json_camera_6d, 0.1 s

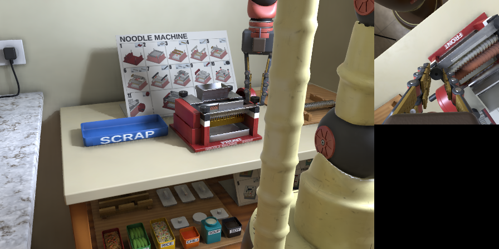R 195 -87 979, 0 93 37, -97 -9 21, 26. Camera 432, 0 -92 -38
{"arm": {"position": [0.195, -0.087, 0.979], "rotation": [-0.227, 0.365, -0.903, -0.974, -0.086, 0.210], "gripper": 0.026}}

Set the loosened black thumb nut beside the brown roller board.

{"arm": {"position": [0.196, -0.088, 0.979], "rotation": [-0.229, 0.364, -0.903, -0.974, -0.087, 0.212], "gripper": 0.021}}
